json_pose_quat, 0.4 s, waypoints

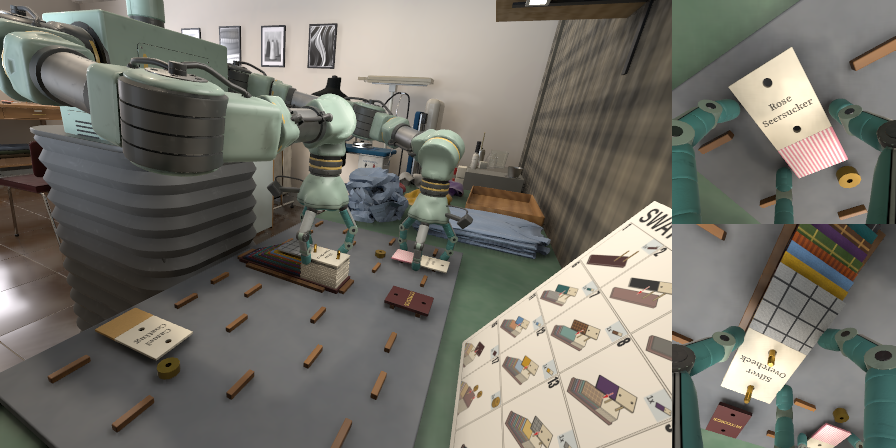R 434 25 73, 0 0 -100, 1 100 0, 74, tips 0 -48 146, 37 22 147, -37 22 147. L 604 217 30, 0 0 -100, 0 -100 0, 92, tips 0 54 147, 46 -27 147, -47 -27 147. Base. Camera 693 -482 330, -39 86 -34, 90 44 8
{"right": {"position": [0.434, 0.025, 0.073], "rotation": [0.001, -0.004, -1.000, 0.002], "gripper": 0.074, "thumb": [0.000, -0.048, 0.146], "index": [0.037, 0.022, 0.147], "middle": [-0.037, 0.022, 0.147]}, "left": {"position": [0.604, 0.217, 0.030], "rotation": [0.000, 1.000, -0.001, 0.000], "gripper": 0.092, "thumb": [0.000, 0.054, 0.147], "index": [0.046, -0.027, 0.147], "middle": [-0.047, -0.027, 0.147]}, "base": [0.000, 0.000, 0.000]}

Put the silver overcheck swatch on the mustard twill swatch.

{"right": {"position": [0.434, 0.025, 0.069], "gripper": 0.059, "thumb": [0.000, -0.045, 0.146], "index": [0.037, 0.020, 0.147], "middle": [-0.036, 0.019, 0.147]}, "left": {"position": [0.603, 0.217, 0.029], "gripper": 0.082, "thumb": [0.000, 0.045, 0.147], "index": [0.039, -0.023, 0.147], "middle": [-0.040, -0.023, 0.147]}}
